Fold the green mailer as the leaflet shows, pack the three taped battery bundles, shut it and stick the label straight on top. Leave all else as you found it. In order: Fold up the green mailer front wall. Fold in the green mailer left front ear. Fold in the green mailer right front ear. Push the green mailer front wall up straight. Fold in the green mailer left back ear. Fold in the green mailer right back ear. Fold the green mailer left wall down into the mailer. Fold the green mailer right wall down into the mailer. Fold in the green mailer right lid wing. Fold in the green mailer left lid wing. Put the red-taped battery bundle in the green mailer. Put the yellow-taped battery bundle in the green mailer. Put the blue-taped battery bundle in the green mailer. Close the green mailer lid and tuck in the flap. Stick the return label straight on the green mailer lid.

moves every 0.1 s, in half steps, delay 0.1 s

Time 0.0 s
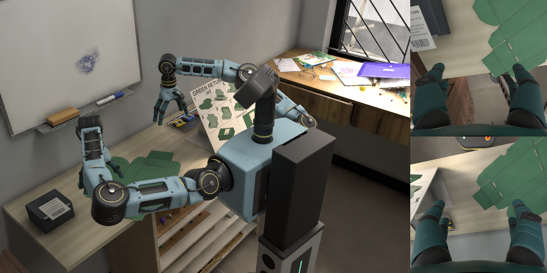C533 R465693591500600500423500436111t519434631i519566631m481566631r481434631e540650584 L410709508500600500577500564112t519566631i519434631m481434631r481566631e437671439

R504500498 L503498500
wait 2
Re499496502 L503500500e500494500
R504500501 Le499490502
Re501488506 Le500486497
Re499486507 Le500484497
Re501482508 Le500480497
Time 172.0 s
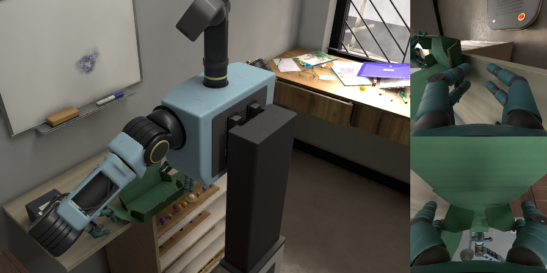C533 R468744548452568445575500434111t519424625i519577624m481577625r481423624e551656588 L415738487544576548449565443027t519521632i519479631m481477631r481521631e417656401

L534464534t500499500i500501500
L534466534503500497500i500499501
Rr500502501 L533468533
L525478523i500499501
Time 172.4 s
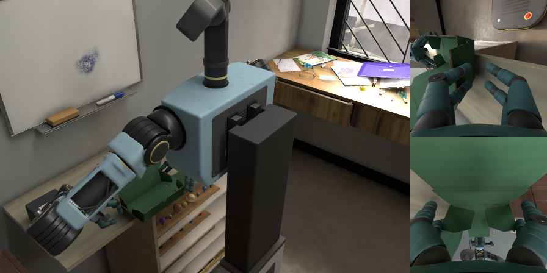C533 R468744548452568445575500434111t519424625i519577624m481577625r481423624e551656588 L421732493544575549449566444023t519520631i519481631m481480631r481519631e417655401

hold
Li500499500
Rm500497501r500502502
hold
hold
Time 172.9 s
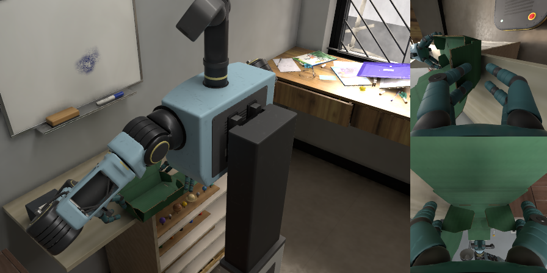C533 R468744548452568445575500434111t519424625i519577624m481577625r481423624e551656588 L423730495545575549450567445024t519520631i519480631m481480631r481519631e416655402

hold
Rr500502501 L501498498
hold
L500500497
hold
Rm500499500
hold
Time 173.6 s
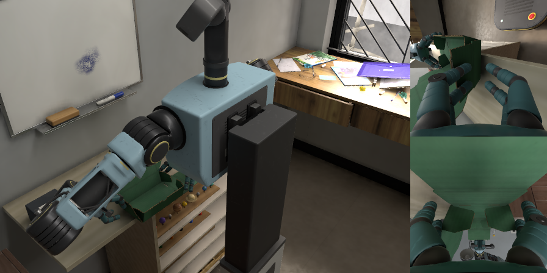C533 R468744548452568445575500434111t519424625i519577624m481576625r481423625e551656588 L423730495545575549450567445024t519520631i519480631m481480631r481519631e416655402

hold
Rt500505503i500495503m500502499r500501500 L509494505501500498500
R504498498 L514490512
R505498497i500495503m500502499 L518488515504500498500
Rt500501500i500498501m500499501r500503502 L519488518504500498500
Rt500503501i500494502m500493503r500508504 L520488519505500497500
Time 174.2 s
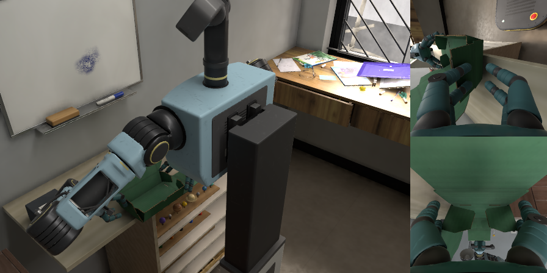C533 R468744547452568445575500434111t519428628i519573627m481578623r481423624e552656588 L424729496545574550450567445024t519520631i519480631m481480631r481519631e416655402

R503500497t500505502i500492503m500491505r500510505 L520490519
Ri500492503m500490505r500510505 L520492519503500497500
Rt500504501r500509504 L519494518503500497500
Rt500497499i500504499m500497503r500501501 L514496514
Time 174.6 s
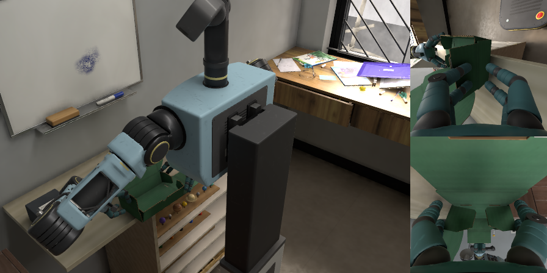C533 R469744547452568445575500434111t519432629i519567629m481574626r481428627e552656588 L427728499547572551451569447023t519520631i519480631m481481631r481519631e417657403

Rm500497503r500500501
Lm500499500
hold
Rm500496502
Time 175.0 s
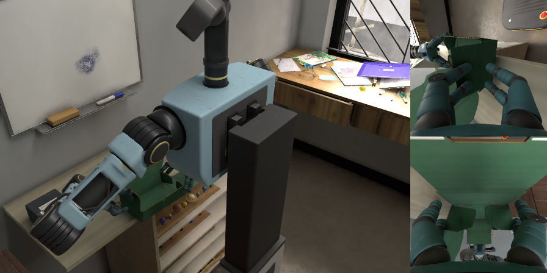C533 R469744547452568445575500434111t519430628i519570629m481573628r481427628e552656588 L429727501547571552452570447023t519520631i519480631m481481631r481519631e417658404

Rr500503501
L506500502
L512504510503502500500
Rm500496502r500503502 L520512517504502498500
L523518519i500498501
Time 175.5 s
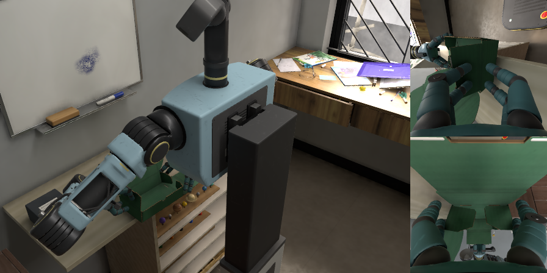C533 R469744547452568445575500434111t519429628i519570628m481572628r481428628e552656588 L429728502548571552452571448023t519520631i519480631m481481631r481519631e417658404

Rm500495502r500504502 L521524518501502498500
L517526514m500498501
L512528510m500497501
Rm500495502 L509530508
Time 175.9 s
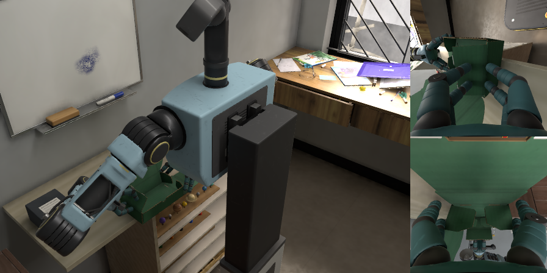C533 R469744547452568445575500434111t519429628i519570628m481572628r481428628e552656588 L432731505549570552452572449024t519520631i519479631m481480631r481519631e418662407

Rm500495502r500504502 L506526502
hold
Rm500495502 Li500502500m500502500
Rm500494502 Li500503499m500503499
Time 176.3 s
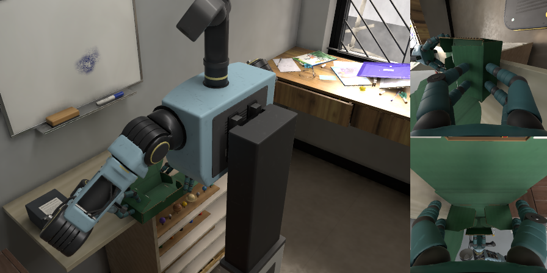C533 R469744547452568445575500434111t519429628i519570628m481572628r481428628e552656588 L433735506549570553452572449027t519520631i519477632m481477632r481519631e419664409

Rr500504501 Li500504499
Li500505499m500504499r500501501
Rr500505501 L503504500i500505499m500504499
L503514500499500502500m500504499
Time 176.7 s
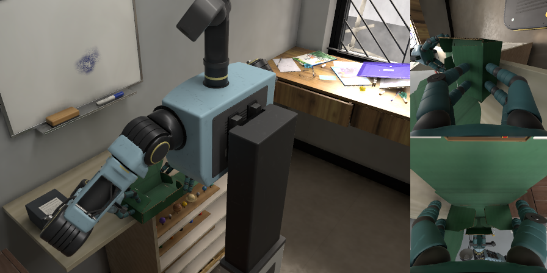C533 R469744547452568445575500434111t519429628i519570628m481571628r481429628e552656588 L433735506549570553452572449026t519520631i519477632m481478631r481520631e419665409

L503524500495500503500i500505498m500504499
L504528501488500511500i500506498m500504499r500501500
Rr500503502 L504526501479500519500t500501499m500505499
L507520504473500527500i500507498
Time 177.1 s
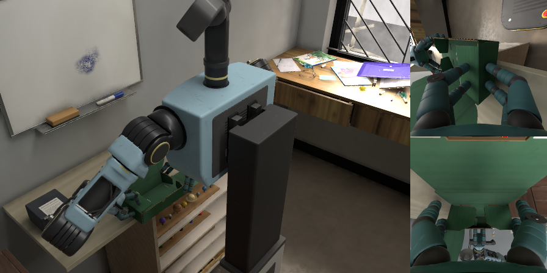C533 R469744547452568445575500434111t519429628i519570628m481571628r481430628e552656588 L433738506547573550450568447026t519520631i519477631m481478631r481521631e419666410

L507516504467500530500m500506499
Rr500502501 L509512505466500531500i500504499m500503499r500498499
L506508505466500531500t500496500i500506499m500506499r500493498
Rr500501501 L506506505466500531500t500494499i500509498m500509498r500489497
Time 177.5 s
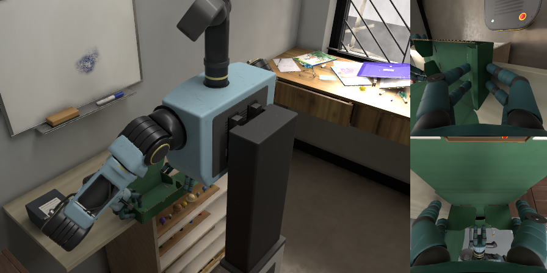C533 R469744547452568445575500434111t519429628i519570628m481571628r481431629e552656588 L434740506534587536441550437025t519521630i519480630m481480631r481521631e417666414

L505504504465500533500m500509498
L506504505465500533500i500507498m500507498
Rr500501500 L505504507466500534500t500498499i500502499m500502499r500495498
L505504507467500533500t500500499i500499500m500498500r500497499e500520568
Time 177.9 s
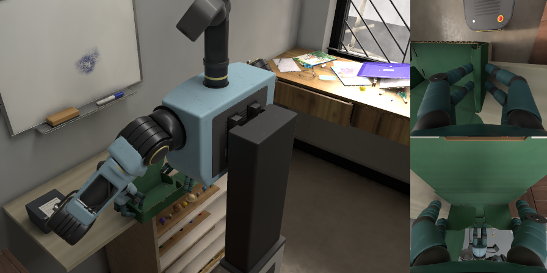C533 R469744547452568445575500434111t519429628i519570628m481570628r481430629e552656588 L434741507518597518434526430017t519517630i519485629m481485629r481518630e417670421

Rr500500499 L506504505467500533500t500501500i500497501m500496501r500498499
L506506505466500531500i500497501r500499500
Rm500496502 L505504504467500530500t500499500i500500501m500500501r500496499
L503502503476500522500t500497499i500505499m500505499r500493498
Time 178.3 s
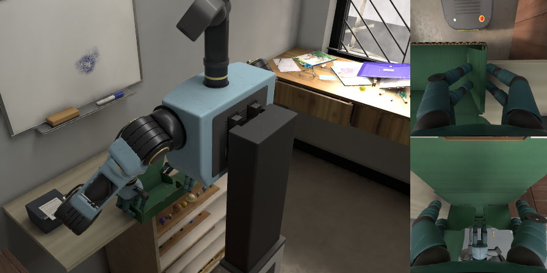C533 R469744547452568445575500434111t519429628i519570628m481570628r481429628e552656588 L435742507501600500431500427022t519519630i519481630m481482630r481519631e417673432

Rm500497502 Lt500496499i500506498m500506498
Rr500500501 L501500498495500506500i500505499
Lt500498500i500502500m500502500r500494499
Lt500499500i500501500m500500501r500496499
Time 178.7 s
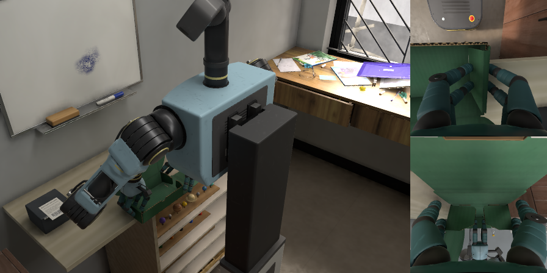C533 R469744547452568445575500434111t519429628i519570628m481570629r481429628e552656588 L434742508493599492432489428018t519518630i519483630m481484630r481518630e419675439

Li500499500m500499500r500497499
Rm500497501 L500500497t500496499i500506498m500505498r500491497
Rm500498501r500501500 L497500495501500498500t500489496i500516494m500515494r500481493
L495500493t500484493i500524489m500523489r500473487
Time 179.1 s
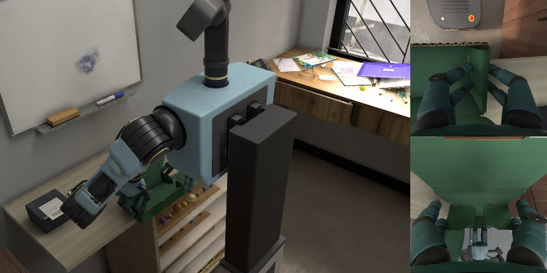C533 R469744547452568445575500434111t519429628i519570628m481570629r481429629e552656588 L434742507493599492432489428018t519518630i519483630m481484630r481518630e419675439

L494500492504498498500
L495500493t500487495i500519491m500517492r500477489
hold
L498500496500500500500
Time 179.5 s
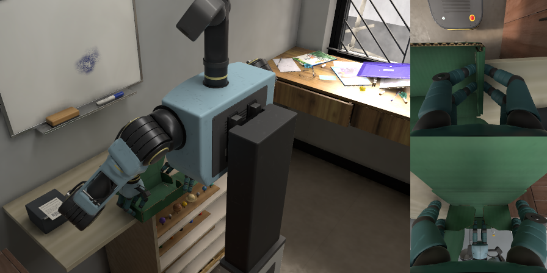C533 R469744547452568445575500434111t519429628i519570628m481571629r481428628e552656588 L433743507494600494432491427004t519510628i519490628m481491628r481511629e418674437

R501496496m500498501r500502501 Lt500489495i500519490m500518491
R499496494500502500500r500503501 L498500499499500502500
R501494493m500498500 L500504500496500505500
R499494492500504500500 L501506498495500506500
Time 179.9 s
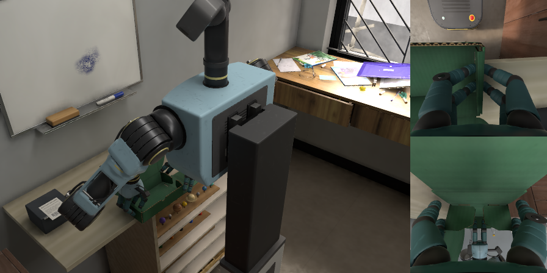C533 R469744547451568445575500433111t519429628i519570628m481571629r481428628e552655589 L433743506493600493432490427004t519510628i519490628m481490628r481510629e418674437

R499494492
hold
R499498494500502500500r500504502
L501504498
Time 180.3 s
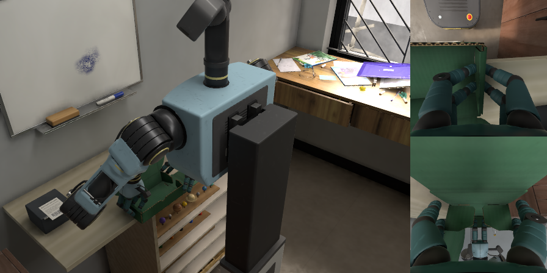C533 R468743546450568446574500432111t519429628i519570628m481571628r481428627e552655589 L433743506491599491433487427004t518511628i519491628m481491628r481510629e419675438

Rm500498501
Rr500504502
hold
Rm500501500r500502501 L501504498497500500500t500489495i500517491m500516492r500480488
R500500497t500503501i500494502m500495502r500507503 L503506500493500505500t500490496i500515492m500515493r500481490
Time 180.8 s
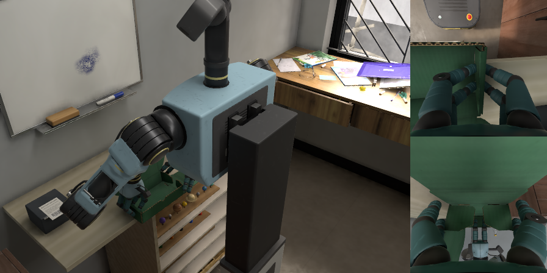C533 R469743546450568447573500432111t519429628i519570628m481571628r481428628e552655589 L433743506491599491433487427004t518511628i519491628m481491628r481510629e419675438

R500502497t500509503i500486505m500487505r500515505 L504506501485500511500t500491496i500514493m500513494r500482490
R500504497t500514505i500478507m500477507r500524507 L504508501482500516500t500491497i500513494m500512495r500483492
Rt500513504i500480505 L504508501479500519500t500492497i500512495
R498502496t500495499i500509498m500500501r500500501 L504508501479500519500m500511496r500483492
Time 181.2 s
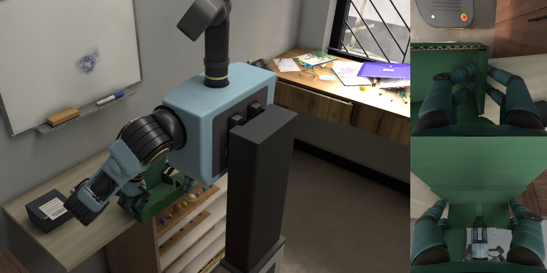C533 R469743546450568447573500432101t519439632i519557633m481566630r481434630e552655589 L433743507485598484434478428004t518511629i519491628m481491628r481511629e420675442

Rt500490497i500517495m500503500r500497500 L503508500479500519500i500511495m500510496
Rt500487496i500520493m500504499r500497500 Lt500491496i500510496m500509497r500483491
Rt500495498i500511495 L501508498m500508497
Rt500499500i500502499
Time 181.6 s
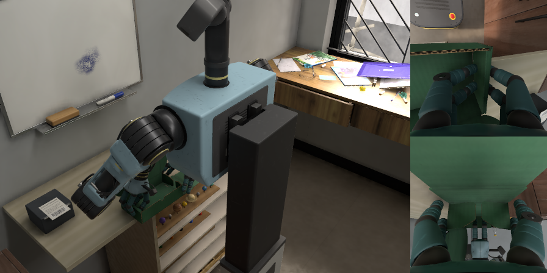C533 R468743546450568446573500432111t519431630i519570629m481569630r481431630e552655589 L433743507476594474436465431005t518512629i519491628m481492627r481512630e422677450

Ri500497501m500499500
Rm500499500r500501500
hold
Rr500502500 Li500508497m500507498
hold
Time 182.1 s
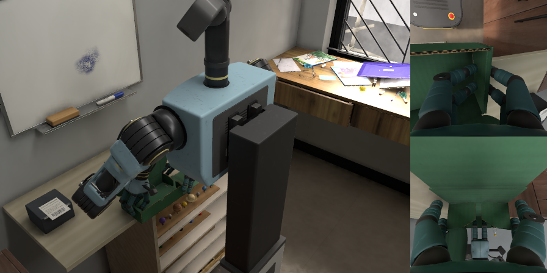C533 R468743546450568446573500432111t519431630i519569630m481568630r481431630e552655589 L433743507476593474437464431005t518513629i519492628m481492627r481512630e423677450

R497500497
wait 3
Lt500492497i500506498m500505499r500486494
Rr500501501 Lt500497499i500502499m500502500r500495498
Rm500499501 Lt500501500i500499500m500499500r500501500
Lt500503500i500497500m500497500r500503500
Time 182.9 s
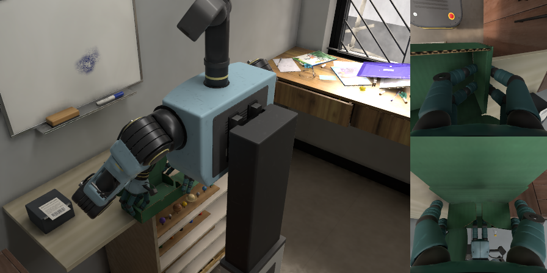C533 R468744546450568446573500432111t519431630i519569630m481569629r481431630e551656589 L433743507476593474437464431006t518513629i519491628m481491628r481513630e423677450

hold
Rm500498501r500502501
L501500496501500498500i500498500m500498500
Rm500497501r500503501 L499498494511500491500i500499500m500499500
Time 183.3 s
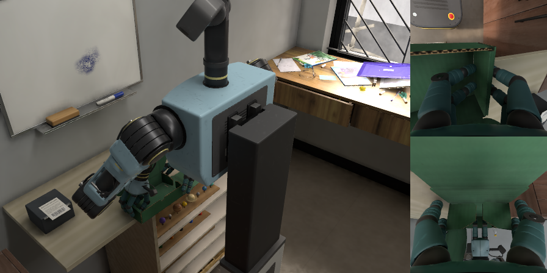C533 R468744546450568446573500432111t519431630i519569630m481570629r481431630e551655589 L433744507476593474436464432011t518516629i519489628m481489628r481516630e423677450

L497496495522500480500
Rm500497501 L495496493532502472500
Rm500497501 L494494492535502467500t500501500i500497501m500497501r500502500
Rm500496501r500503501 L494494492535502467500t500503501i500495502m500495502r500503500
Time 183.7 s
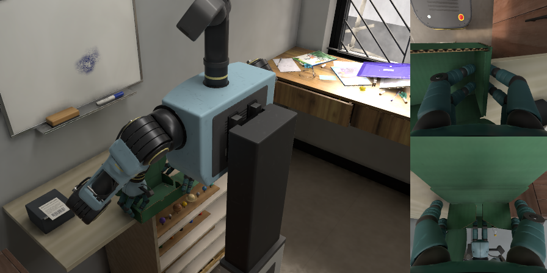C533 R468744546450568446573500432111t519431630i519569630m481569629r481431630e551655589 L433744507486598485433480429012t518516629i519488628m481488628r481516630e420676444

L494494492534500469500i500494503m500494503r500504501
Rm500496502 L497496495525500476500i500495503m500495503
Lt500502501i500496502m500496502
hold
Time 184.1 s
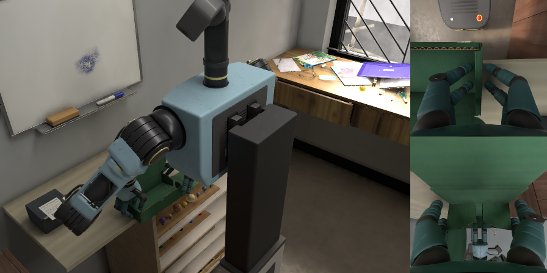C533 R468744546450568446573500432111t519431630i519569630m481569629r481431629e551655589 L433743506502600502431503427021t518519630i519482631m481482631r481519631e418673432

hold
hold
L500468500
Rr500504502 L498440499
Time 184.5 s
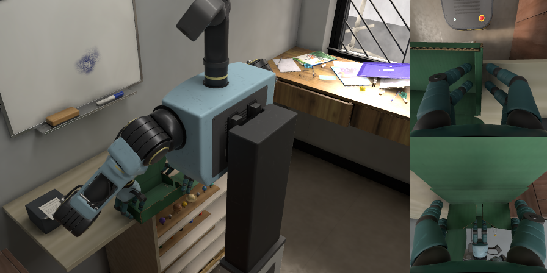C533 R468744546450568446573500432111t519431630i519569630m481569630r481431629e551655589 L433743506504600503431505427023t518520631i519481631m481481631r481519631e417673431

L490428494503500500500
Rm500495502 L482440490503500497500
L477468486504500495500
L476496488
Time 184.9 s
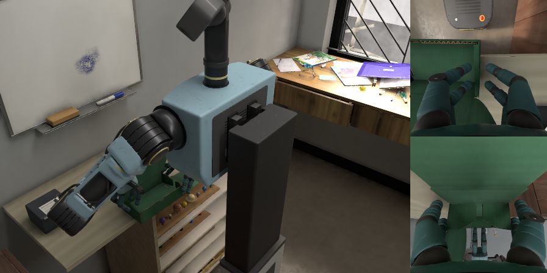C533 R468744546450568446573500432111t519431630i519569630m481569630r481431630e551655589 L431733506504600505431506427023t518520631i519481631m481481631r481519631e415670428

L482516490
L491524495501500498500
L498518496
hold
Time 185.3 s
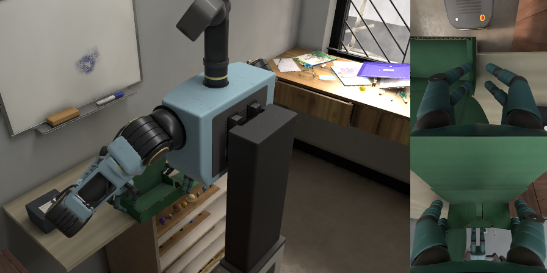C533 R468744546450568446573500432111t519431630i519569630m481568630r481431630e551655589 L428734505506600506431509428023t518520631i519480631m481480631r481519631e414668426

L499512494
Rm500496501
Li500499501m500499501
Rr500504501 Li500498501
Lm500498501
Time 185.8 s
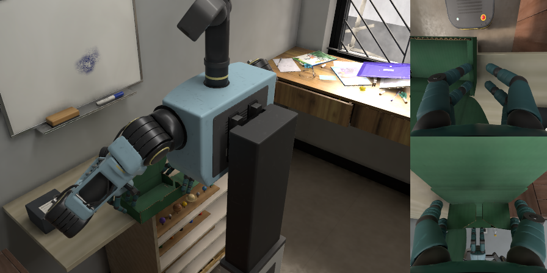C533 R468744546450568446573500432111t519431630i519569630m481568630r481432630e551656589 L428734505506600507432509428023t518520631i519481631m481481631r481519631e414668426

hold
L499500494
L499480494
L500472497
L501476498
Li500501500m500501500
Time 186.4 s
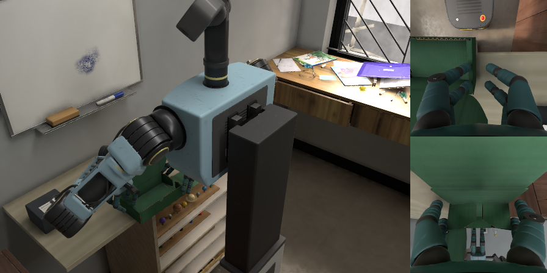C533 R468744546450568446573500432111t519431630i519569630m481568630r481432630e551656589 L428732504506600506432509428025t518520631i519479631m481479631r481519631e414668426

Rm500497502
hold
L501498498
Rt500495496i500505497m500502498r500497498 L503498503t500506500i500495500m500495500r500506500
Rm500503497r500495498 L520494519499500504500t500511500i500490500m500490500r500511500e500506528
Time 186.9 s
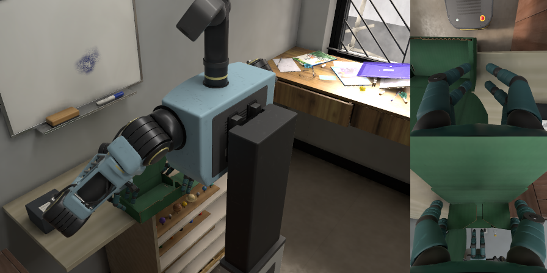C533 R468744546450568446573500432111t519431630i519569630m481569630r481432630e551655589 L428731504506600506432508428024t518520631i519480631m481480631r481519631e414668426

R504498501m500504497r500495497 L539492540498500509500
R523488519498508496500t500498499m500504498r500496498 L553488555497500513500t500506500
R543478539494516492500 L560490563496500515500
R549472541490526487500m500502499 L557504563497500513500
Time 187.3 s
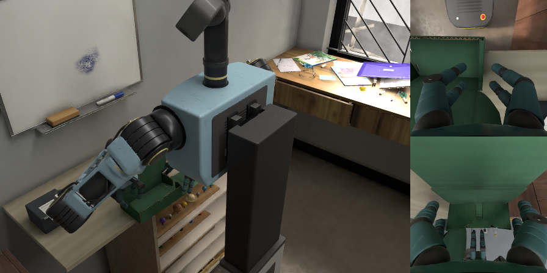C533 R469743546450568447573499431111t519426626i519574627m481572627r481428627e552655589 L432730509502600505431505427043t518530631i519471631m481471631r481529631e414670432

R542474530487534484500 L552522559
R531476518486538483500 L536546548501500506500
R525480511484540482500 L520564532
R523480506484538482500 L506574518
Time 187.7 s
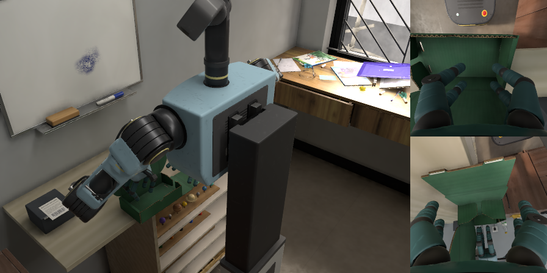C533 R476739553447569451559489420111t519426626i519574627m481574627r481427627e560649590 L441732520496600503431500427044t518530631i519470631m481470631r481530631e419675445

R523482504485538480500 L498574509
R524486502485540480500 L497564503
R526488501485540480500 L498550499
R525492498485540480500 L500530497
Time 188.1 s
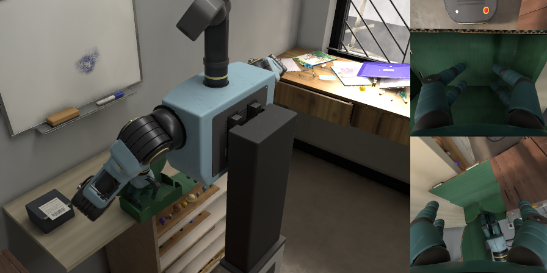C533 R480736554445572458538477410111t519426626i519574627m481574626r481427627e563643591 L441744523496600503431499427045t518530631i519470631m481470631r481530631e423677448

R527494496484540482500e502472507 Li500499500
R526498493483540480500 L497516495
R528500492483540480500 Li500498501
R528502492484540479500
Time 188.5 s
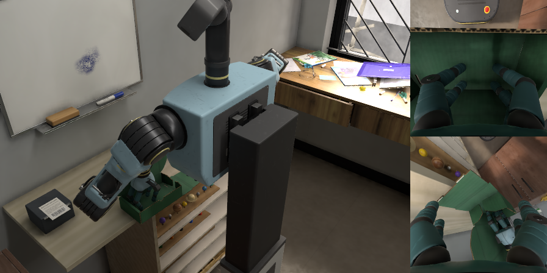C533 R484736554443574464514466407111t519426626i519574627m481574626r481427627e564639592 L441746523496600503431500427044t518531631i519471630m481470631r481530631e424678449

R529502493485540480500 Li500498501
R529502496485542480500
R529502496485542480500 Li500497502
R529502496485542480500 Lt500500501
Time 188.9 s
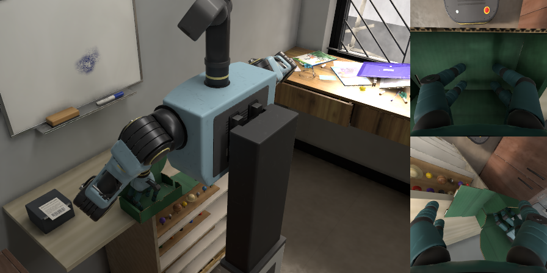C533 R489736553445578470489457410111t519426626i519574627m481574626r481427627e571641588 L441746523497600503431500428044t519531631i519471630m481470631r481530631e424678449

R528504495485540480500
R529504493485540480500
R529504493485540480500
R528502495485540480500 Li500496502
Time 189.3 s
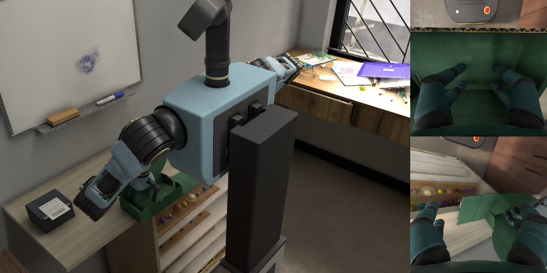C533 R494737553448582476463453420111t519426626i519574627m481574626r481427627e576641586 L441746523497600503431500428044t519530631i519471631m481470631r481530631e423678449

R528502495485540480500
R526502493485540480500e520500488 Lt500500501
R528504492485540480500e524504484
R528504492487538481500e530510476 Li500495502
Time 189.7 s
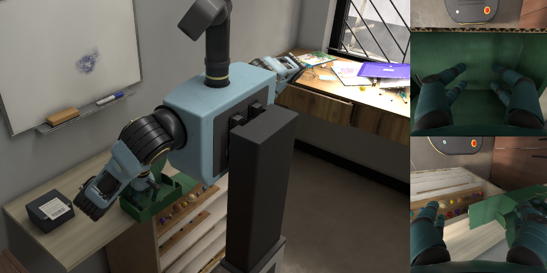C533 R499737552452585480441452435111t519426626i519574627m481574626r481427627e579640584 L441746523497600503431500428044t519530631i519471631m481470631r481530631e423678449

R525504492486536483500e535516467
R526504493486538483500e543520458 Lt500500501
R528504495487538481500e548524449 Li500495501
R524502499490532484500e537520455
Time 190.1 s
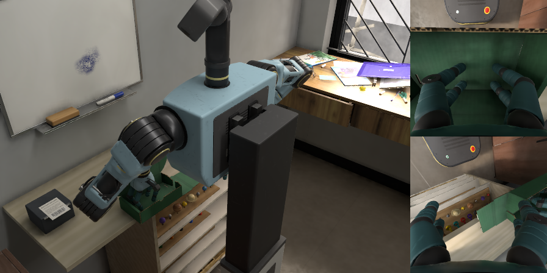C533 R504738551457589483424454453111t519426626i519574627m481574626r481427627e584642579 L441746523497600503431500428044t519530631i519471631m481470631r481530631e423678449

Re526512469 Li500495501
R506500502 Li500495501
hold
hold
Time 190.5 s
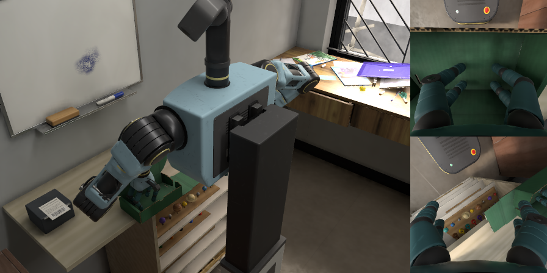C533 R507738551461591484416458466111t519426626i519574627m481574626r481427627e589645574 L441746523497600503431500428044t519530631i519470631m481470631r481530631e423678449

Li500494501
R497502495500504503500t500508504i500492504m500492504r500508504e507508488 Lt500501500
R502512486498514509500t500512504i500488504m500489504r500512504e531524450
R507524480497526516500t500511504i500488504m500489504e552538410
